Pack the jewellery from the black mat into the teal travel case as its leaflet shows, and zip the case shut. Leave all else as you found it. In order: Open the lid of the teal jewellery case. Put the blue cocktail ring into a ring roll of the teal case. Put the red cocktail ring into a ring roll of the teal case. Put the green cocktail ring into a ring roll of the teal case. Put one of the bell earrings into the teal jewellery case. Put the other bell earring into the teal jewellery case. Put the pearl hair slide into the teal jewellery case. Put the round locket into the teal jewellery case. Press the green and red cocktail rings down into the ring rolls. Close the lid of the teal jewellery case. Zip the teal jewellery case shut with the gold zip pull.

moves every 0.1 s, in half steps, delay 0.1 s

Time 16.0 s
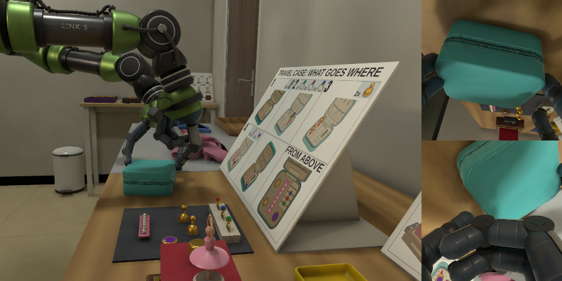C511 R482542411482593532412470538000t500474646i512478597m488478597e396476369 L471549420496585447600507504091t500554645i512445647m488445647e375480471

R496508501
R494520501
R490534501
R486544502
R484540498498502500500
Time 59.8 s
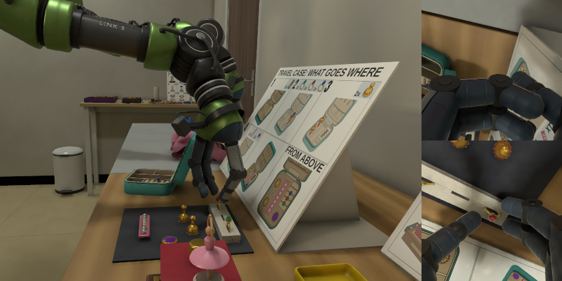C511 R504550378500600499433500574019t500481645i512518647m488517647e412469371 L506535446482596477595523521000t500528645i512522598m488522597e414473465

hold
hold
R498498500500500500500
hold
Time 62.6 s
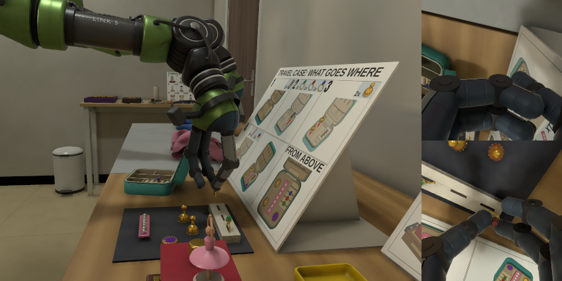C511 R502544379500600500433500574004t500492646i512518647m488509646e409471370 L506535446482596477595523521000t500528645i512522598m488522597e414473465

R403478541500510500500
R394490550500512500500
R398496566500514502500
R408500579500514502500
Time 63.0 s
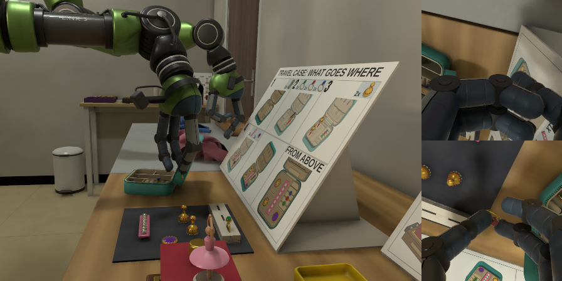C511 R486540386501600500438501578004t500492646i512518647m488509646e396476369 L506535446482596477595523521000t500528645i512522598m488522597e414473465

R425502587500514502500
R442508582500512500500
R460508566500510500500
R476510544
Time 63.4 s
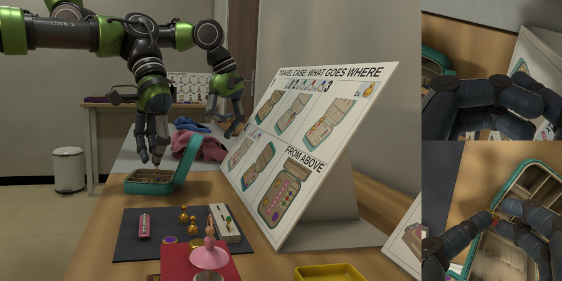C511 R474541400501600500444501583004t500492646i512518647m488509646e389477371 L506535446482596477595523521000t500528645i512522598m488522597e414473465

R487508522
R493504509
hold
hold
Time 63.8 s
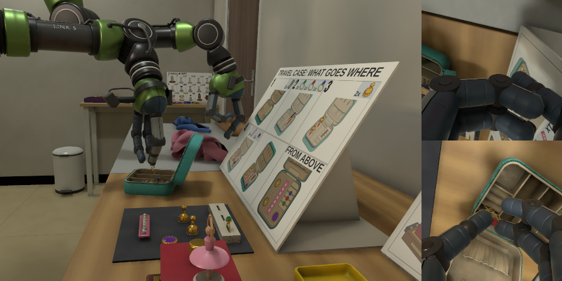C511 R472542405501600500446501584004t500492646i512518647m488509646e390477373 L506535446482596477595523521000t500528645i512522598m488522597e414473465

hold
R498508498
R500518500
R500528500
R500532500
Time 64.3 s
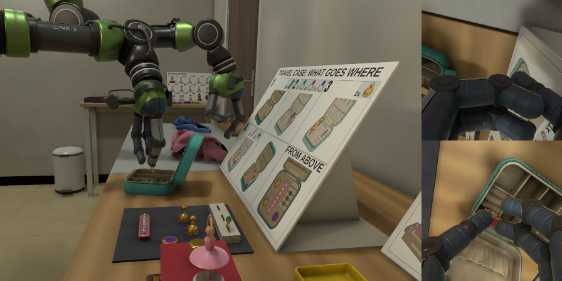C511 R472544405500600500445501584004t500492646i512518647m488509646e390477373 L506535446482596477595523521000t500528645i512522598m488522597e414473465

R500530498
R500524498
R500516498
R498508500
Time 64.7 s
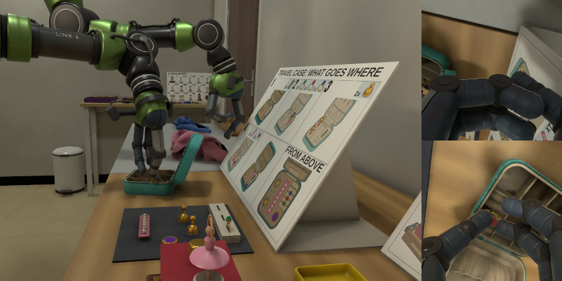C511 R472549405500600500446500584004t500492646i512518647m488509646e391477373 L506535446482596477595523521000t500528645i512522598m488522597e414473465

R498504500
hold
hold
hold
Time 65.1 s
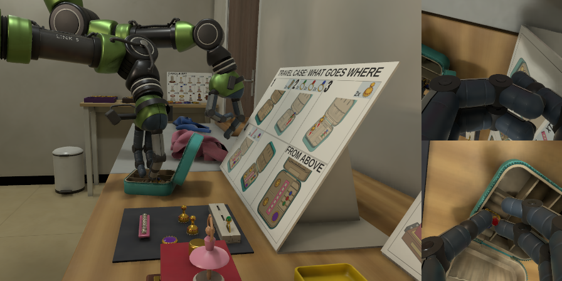C511 R472550405500600500446500584004t500492645i512518647m488509646e391476374 L506535446482596477595523521000t500528645i512522598m488522597e414473465

Rt500499500m500495498
Rm500498499
Ri500501500m500501500
Rt500499500i500503500m500503500
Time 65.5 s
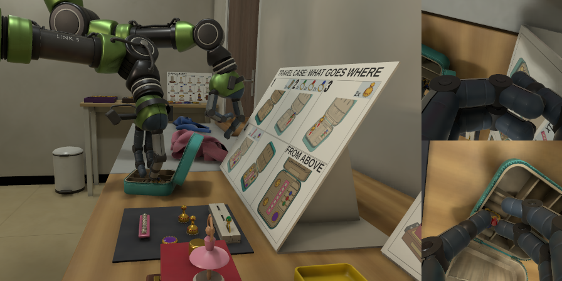C511 R472550405500600500446500584006t500490646i512518647m488509646e391476374 L506535446482596477595523521000t500528645i512522598m488522597e414473465

Rt500498500m500504500
Rt500497500i500501500
Rt500495500i500497500
Ri500495500m500502501
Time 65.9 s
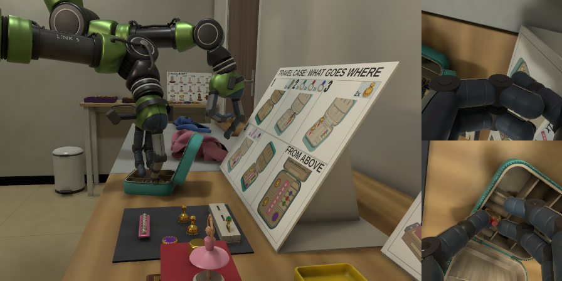C511 R472550405500600500446501584011t500488646i512520647m488513646e391476374 L506535446482596477595523521000t500528645i512522598m488522597e414473465

R498498498i500495500
R498494498
R498488498
R498480500
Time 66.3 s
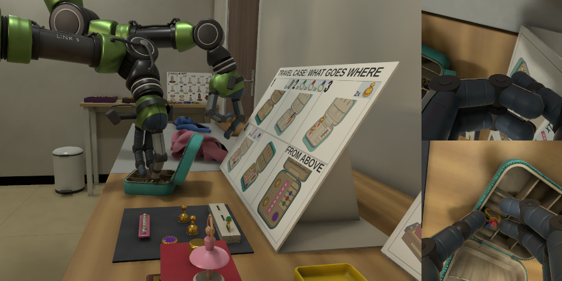C511 R472550405501600500446501584012t500485646i512515647m488514647e391477373 L506535446482596477595523521000t500528645i512522598m488522597e414473465

R498476500
R495478511
R492484519
R491490523
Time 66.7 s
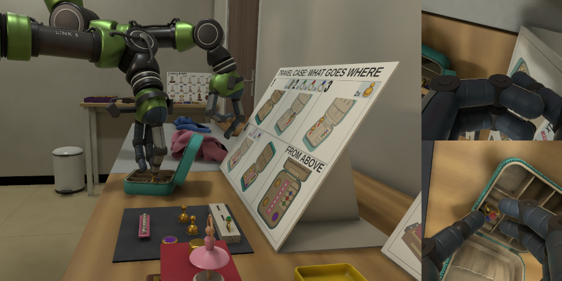C511 R472546406501600500446501584012t500485646i512515647m488514647e391477374 L506535446482596477595523521000t500528645i512522598m488522597e414473465

R492496519
R494498513
hold
hold
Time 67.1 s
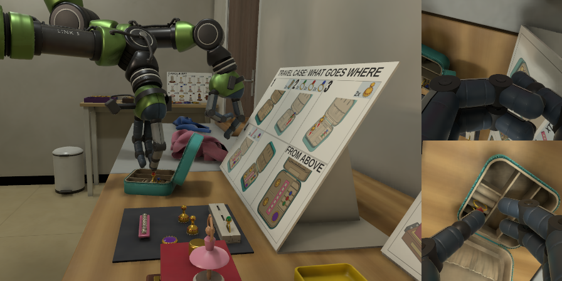C511 R471546409501600500446501584012t500485646i512515647m488514647e391476375 L506535446482596477595523521000t500528645i512522598m488522597e414473465

hold
R497500496
R497502496
R497504496
R498506498
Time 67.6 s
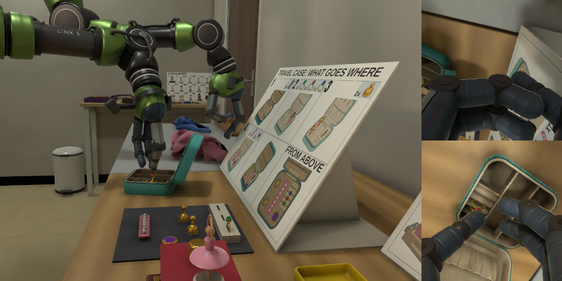C511 R471546409501600500446501584012t500485646i512515647m488514647e391476375 L506535446482596477595523521000t500528645i512522598m488522597e414473465

R498508498
R498510500
R498512500
R498512500
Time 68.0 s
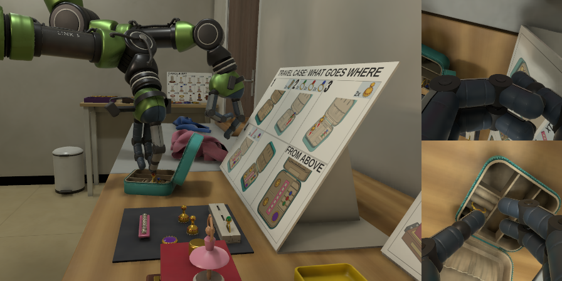C511 R471548409500600500446501584012t500485646i512515647m488514647e391476375 L506535446482596477595523521000t500528645i512522598m488522597e414473465

R498512498
R498510498
R498508498
hold
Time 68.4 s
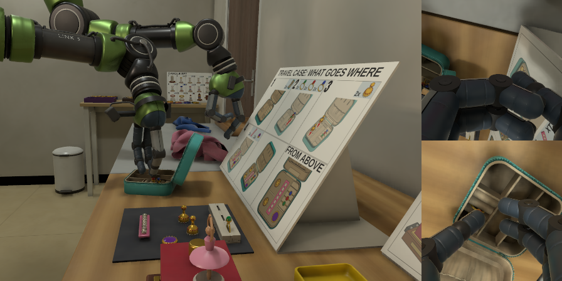C511 R471550409501600500446501584012t500485646i512515647m488514647e392476375 L506535446482596477595523521000t500528645i512522598m488522597e414473465

R498506498t500499500
hold
R498504498
Rt500498501
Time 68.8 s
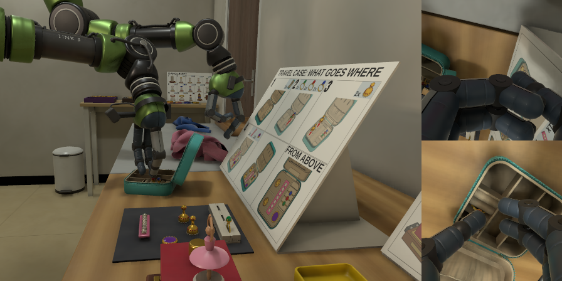C511 R471550409501600500446501584011t500486645i512515647m488514647e392476375 L506535446482596477595523521000t500528645i512522598m488522597e414473465

hold
Rt500497501
hold
Rt500497501
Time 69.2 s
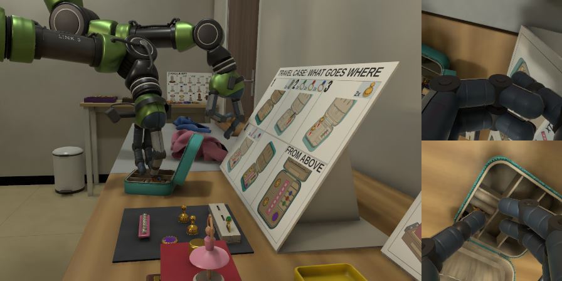C511 R471550409501600500446501584012t500486645i512515647m488514647e392476375 L506535446482596477595523521000t500528645i512522598m488522597e414473465

R498500498t500493501i500503500m500503500
R498490498t500493501
R499476494t500493501
R506460483t500498501
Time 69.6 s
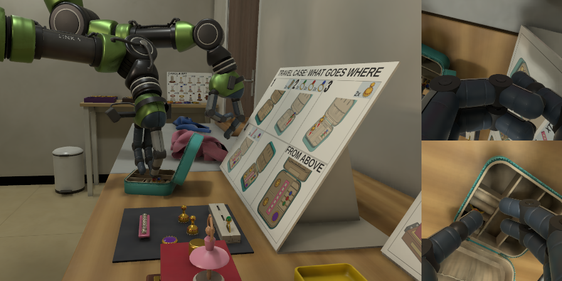C511 R471550409501600500446501584018t500481646i512516647m488516647e392476375 L506535446482596477595523521000t500528645i512522598m488522597e414473465

R513454464500498500500t500502500
R526460440500496500500
R538470418500494500500
R547482401500492500500
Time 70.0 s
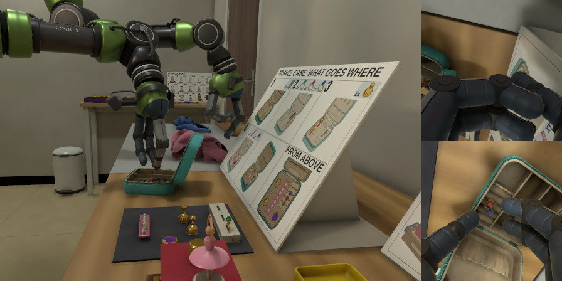C511 R474542402500600500444500583020t500480646i512517647m488517647e390477371 L506535446482596477595523521000t500528645i512522598m488522597e414473465

R552490392500490500500
R558494391500490500500
R565494397500490500500
R576492401498490498500
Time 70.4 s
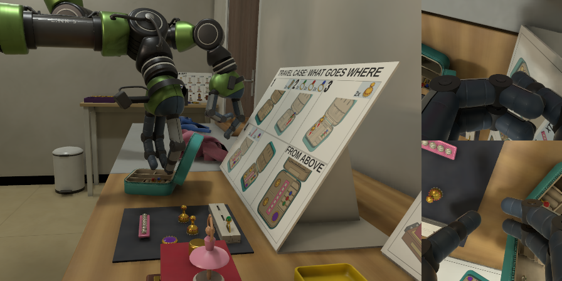C511 R483541384500600501440499580019t500481646i512517647m488517647e393477367 L506535446482596477595523521000t500528645i512522598m488522597e414473465

R583494408498490498500
R587492414500490498500
R584496420500492498500
R573498430500492498500
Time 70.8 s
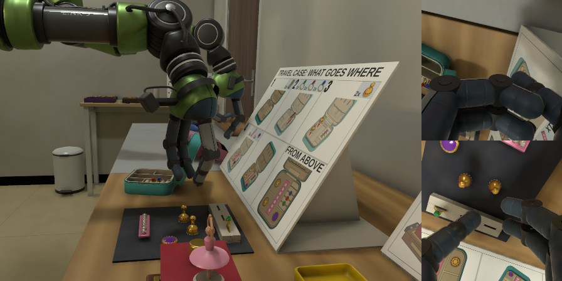C511 R496540370500600500436500576019t500481646i512517647m488517647e400475366 L506535446482596477595523521000t500528645i512522598m488522597e414473465

R557504446
R536506465
R520506481500498498500
hold
